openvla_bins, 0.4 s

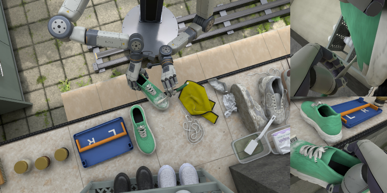R -13 -72 1044, 40 41 82, -59 80 -11, 57, tips 15 12 125, 20 85 126, 4 85 125, -12 83 121, -27 83 109. L 134 -16 1006, 38 92 13, 32 -26 91, 7, tips 17 -34 124, 24 -58 126, 5 -54 124, -10 -43 56, -22 -42 51. Base. Camera 1066, 0 -13 -99

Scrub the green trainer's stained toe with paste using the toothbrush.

128 128 128 128 128 128 113 128 128 128 128 128 128 128 128 128 128 128 128 128 128 128 148 112 144 88 88 130 0 128 122 126 128 131 127 128 130 126 128 128 128 128 128 128 128 128 128
